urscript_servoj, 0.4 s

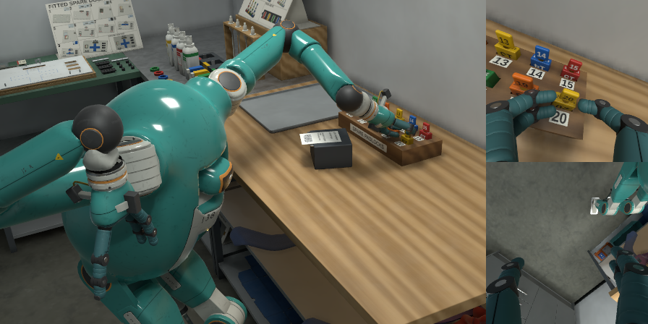R joints 127 145 -68 128 122 -116 -72, 202 -464 254, 0 0 -100, 0 100 0, 126, tips 0 -75 146, 12 74 147, -12 74 147. L joints 81 105 -73 124 -145 70 34, 523 510 80, 59 53 -62, 78 -57 25, 28, tips 0 23 130, 12 -22 130, -12 -22 130. Torso joints 386. Base. Camera 712 -1125 818, -35 82 -45, 93 36 -8
servoj([2.2183, 2.5385, -1.1781, 2.2388, 2.1284, -2.0193, -1.2588]) # right
rq_move(0) # right
set_thumb([0.000, -0.075, 0.146]) # right
set_index([0.012, 0.074, 0.147]) # right
set_middle([-0.012, 0.074, 0.147]) # right
servoj([1.4084, 1.8350, -1.2733, 2.1725, -2.5363, 1.2250, 0.6004]) # left
rq_move(199) # left
set_thumb([0.000, 0.023, 0.130]) # left
set_index([0.012, -0.022, 0.130]) # left
set_middle([-0.012, -0.022, 0.130]) # left
set_torso([0.386])
set_base([0.000, 0.000, 0.0000])

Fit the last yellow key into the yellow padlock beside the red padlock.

servoj([1.4621, 1.9468, -1.2018, 2.2552, -2.4065, 1.2554, 0.5201]) # left
rq_move(198) # left
